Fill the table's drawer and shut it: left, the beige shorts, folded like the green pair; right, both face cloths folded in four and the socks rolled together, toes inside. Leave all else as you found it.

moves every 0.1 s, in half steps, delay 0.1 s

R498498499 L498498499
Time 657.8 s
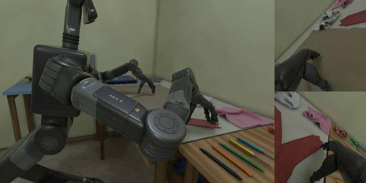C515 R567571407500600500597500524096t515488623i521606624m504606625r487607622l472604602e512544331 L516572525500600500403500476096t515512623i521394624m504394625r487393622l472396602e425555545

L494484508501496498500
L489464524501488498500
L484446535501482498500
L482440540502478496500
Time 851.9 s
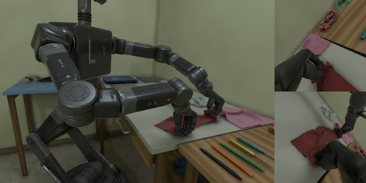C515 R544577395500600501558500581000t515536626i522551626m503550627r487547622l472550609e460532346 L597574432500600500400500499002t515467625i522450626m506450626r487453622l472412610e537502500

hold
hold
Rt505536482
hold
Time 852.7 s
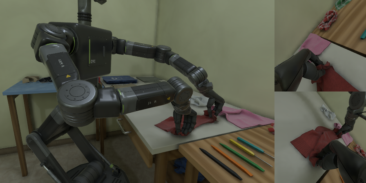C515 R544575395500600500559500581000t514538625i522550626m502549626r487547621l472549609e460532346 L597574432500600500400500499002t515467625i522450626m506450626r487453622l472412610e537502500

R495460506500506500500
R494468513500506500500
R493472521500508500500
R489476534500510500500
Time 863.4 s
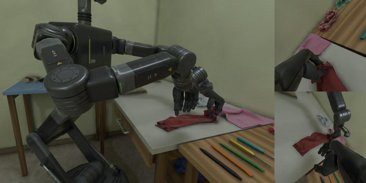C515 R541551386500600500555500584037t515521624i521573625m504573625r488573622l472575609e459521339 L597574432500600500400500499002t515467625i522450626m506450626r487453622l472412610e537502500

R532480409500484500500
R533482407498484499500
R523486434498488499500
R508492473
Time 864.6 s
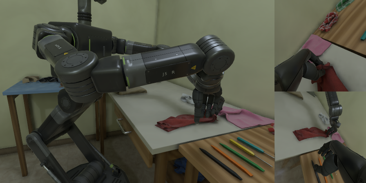C515 R548547366500600500544500590037t515521624i521573625m504573625r488573622l472575609e465513340 L597572432503600500400503499002t515467625i522450626m506450626r487453622l472412610e537501501

L496486500501500494500
L497486501499500493500
L495486502499498493500
L494486504501498494500
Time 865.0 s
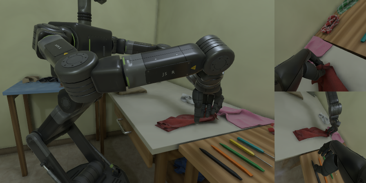C515 R548547366500600500544500590037t515521624i521573625m504573625r488573622l472575609e465513340 L597570432508600500400508499002t515467625i522450626m506450626r487453622l472412610e537500502

L493486501501498492500
L495486502500498491500
L493486501500500491500
L493488501500498491500t504465484
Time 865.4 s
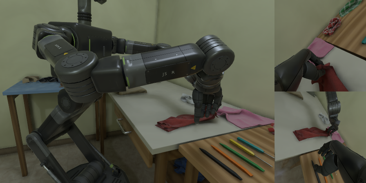C515 R548547366500600500544500590037t515521624i521573625m504573625r488573622l472575609e465513340 L596567432513599500401513497002t515467625i522450626m506450626r487453622l472412610e537499503

L489488500500498489500
L487490500501498487500
L486494502500498487500
L486498502500498487500
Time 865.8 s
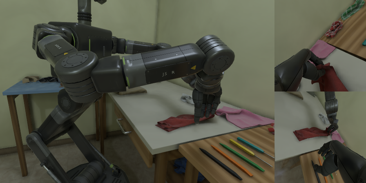C515 R548547366500600500544500590037t515521624i521573625m504573625r488573622l472575609e465513340 L594565432521598501402521496003t515467625i522450626m506449626r487453622l472412610e537499504

L484498501502498486500
L484498501501498487500
L483498499500498489500
L486498502500500491500
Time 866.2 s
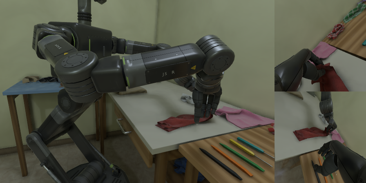C515 R548547366500600500544500590037t515521624i521573625m504573625r488573622l472575609e465513340 L592565432530595502405530495003t515467625i522450626m506449626r487453622l472412610e537500504

L485498500500500491500e501498494
L486498502500498491500
L485496500501498492500
L487498500501498492500
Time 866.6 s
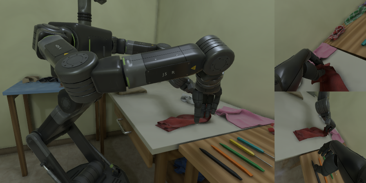C515 R548547366500600500544500590037t515521624i521573625m504573625r488573622l472575609e465513340 L589565432537593502407537494002t515467625i522450626m506449626r487453622l472412610e537500503

L485498500500500489500
L484498501500500489500
L486498502500498491500
L487500500500498491500
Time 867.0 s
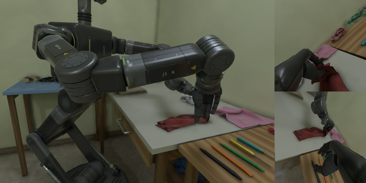C515 R548547366500600500544500590037t515521624i521573625m504573625r488573622l472575609e465513340 L587565432543590503410543494002t515467625i522449626m506449626r487453622l472412610e537501502

L487500500501498492500
L485502500501498492500
L485502500501500494500
L487502500500500496500
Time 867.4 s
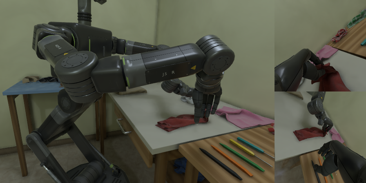C515 R548547366500600500544500590037t515521624i521573625m504573625r488573622l472575609e465513340 L584565432548588504413548493002t515467625i522449626m506449626r487453622l472412610e537502501

L488502501500498496500
L487502500501498494500
L487504500
L488506501500498496500
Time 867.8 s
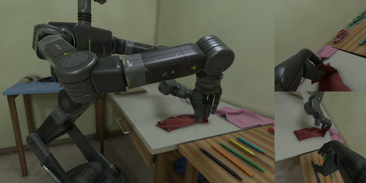C515 R548547366500600500544500590037t515521624i521573625m504573625r488573622l472575609e465513340 L582566432551586505414551493002t515466625i522449626m506449626r487453622l472412610e536504500

L491508500500498496500
L489508500500500496500
L491506500500500496500
L488506501500500496500
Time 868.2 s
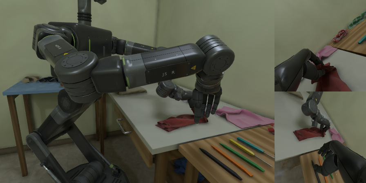C515 R548547366500600500544500590037t515521624i521573625m504573625r488573622l472575609e465513340 L580568432553584505416553493002t515466625i522449626m506449626r487453622l472412610e536506498

L491506500500498496500e497504488
L491508500500498496500
L491508500
L490510502502500496500
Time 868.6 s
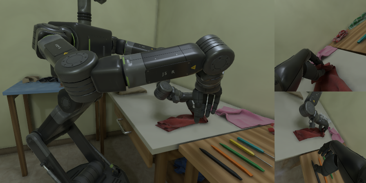C515 R548547366500600500544500590037t515521624i521573625m504573625r488573622l472575609e465513340 L579570431556583506418556492002t515466625i522449626m506449626r487453622l472412610e535507497

L491506500
L491508500500498496500
L491508500500498496500
L493506501
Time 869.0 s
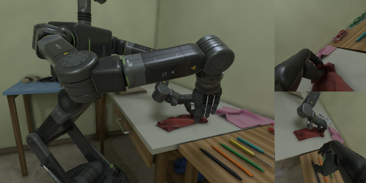C515 R548547366500600500544500590037t515521624i521573625m504573625r488573622l472575609e465513340 L577572431558581506419558491002t515466625i522449626m506449626r487453622l472412610e535509495

hold
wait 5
L501496503499500506500
L501494503499500513500t503473489i497514494m499505496r499495501
L501494503497500516500t501495497i499493500m498489500r498480503l500501500
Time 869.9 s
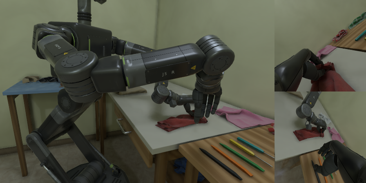C515 R548547366500600500544500590037t515521624i521573625m504573625r488573622l472575609e465513340 L577573431557582507419557492002t515466625i522449626m506449626r487453622l472412610e535510495

L501494503497500516500t501518500i500473500m498473499r499467502l501503500
L501494503497500516500t501525500i502471499m499476500r499471500l501501500
L499494502499498517500t500525501i501477499m500485499r501482498l500499499
L499496502499500517500t500511500m500491499r501495498l500497498e504486511
